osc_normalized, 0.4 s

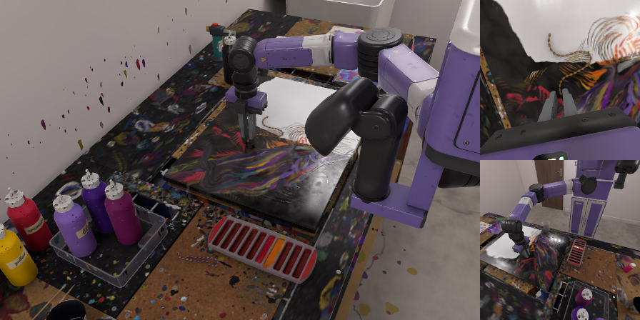R 865 -269 62, 0 0 -100, -100 -3 0, 15. Camera 376 634 880, 37 -64 -67, -89 -46 -5

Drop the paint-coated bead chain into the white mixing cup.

[-0.005, 0.007, -0.090, 0.000, 0.000, 0.000, 0.82]
